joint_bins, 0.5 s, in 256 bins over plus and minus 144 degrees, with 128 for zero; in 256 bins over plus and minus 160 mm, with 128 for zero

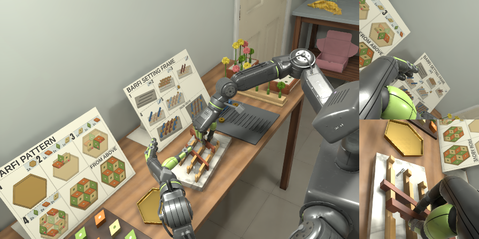R joints -57 135 59 100 120 -45 -19, 501 -138 95, 4 -4 -100, 48 88 -1, 0, tips 16 36 124, 17 56 126, 7 45 63, -10 42 56, -22 42 51. L joints 39 34 -2 120 76 -58 91, 483 132 292, 8 -99 11, -99 -7 9, 96, tips 15 12 123, 21 -106 124, 4 -106 125, -13 -107 122, -28 -104 102. Torso joints 274. Base. Camera 68 756 932, 42 -69 -59, -88 -48 -7

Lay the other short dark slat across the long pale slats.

128 128 128 128 128 128 128 0 128 128 128 128 128 128 128 128 128 128 128 128 128 128 128 128 128 128 128 128 128 128 255 128 128 128 128 128 128 128 128 128 128 128 128 128 128 128 128 128 128 128
